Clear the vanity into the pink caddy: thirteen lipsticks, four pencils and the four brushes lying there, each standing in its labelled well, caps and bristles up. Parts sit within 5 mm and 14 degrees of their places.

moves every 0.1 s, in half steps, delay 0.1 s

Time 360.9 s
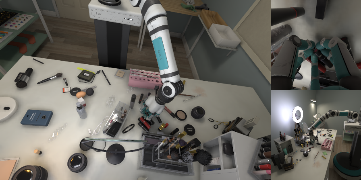C553 R541657327476597501547512413020t500483643i513496642m514512643r486514644l487495642e515539401

R499462502
R497440508
R492426514
R482414524
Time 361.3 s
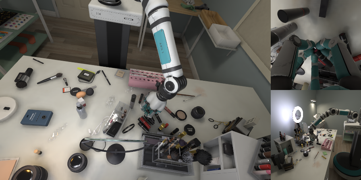C553 R541647327476597501547512413020t500483643i513496642m514512643r486514644l487495642e514533402

R470410533500504500500
R446416532497516498500
R421430528495532496500
R399448524494548495500
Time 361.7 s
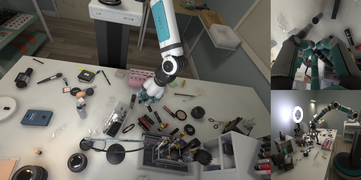C553 R532629333477597501540510409020t500483643i513496642m514512643r486514644l487495642e509512408

R386462519492562494500
R378474519490570493500
R377482520490574493500
R376490522491578496500
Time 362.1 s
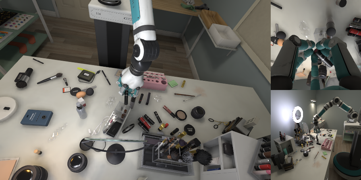C553 R506622338484599503493502400020t500483643i513496642m514512643r486514644l487495642e495498412

R376496522491582496500
R378504519491586496500
R379512514491588496500
R380520510490590497500
